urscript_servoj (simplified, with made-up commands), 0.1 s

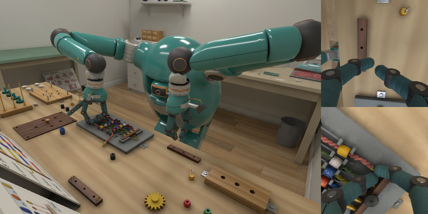R joints 121 62 -85 124 92 -84 138, 429 -120 32, 7 -8 -99, 64 -76 11, 42, tips 0 -3 143, 12 8 144, -12 104 128. L joints 151 90 -115 131 -68 77 62, 381 243 93, -7 0 -100, 100 0 -7, 48, tips 0 9 145, 12 -9 146, -12 -103 128. Torso joints 355. Base. Camera 851 517 434, -73 -54 -42, -60 80 4
right: servoj([2.1152, 1.0861, -1.4887, 2.1621, 1.6077, -1.4608, 2.4070])
right: rq_move(170)
right: set_thumb([0.000, -0.003, 0.143])
right: set_index([0.012, 0.008, 0.144])
right: set_middle([-0.012, 0.104, 0.128])
left: servoj([2.6322, 1.5762, -2.0054, 2.2830, -1.1915, 1.3481, 1.0805])
left: rq_move(158)
left: set_thumb([0.000, 0.009, 0.145])
left: set_index([0.012, -0.009, 0.146])
left: set_middle([-0.012, -0.103, 0.128])
set_torso([0.355])
set_base([0.000, 0.000, 0.0000])

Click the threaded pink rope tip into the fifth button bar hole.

right: servoj([2.1152, 1.0849, -1.4886, 2.1633, 1.6081, -1.4611, 2.4091])
right: rq_move(115)
right: set_thumb([0.000, -0.038, 0.153])
right: set_index([0.012, -0.002, 0.145])
left: rq_move(157)
left: set_index([0.012, -0.008, 0.146])
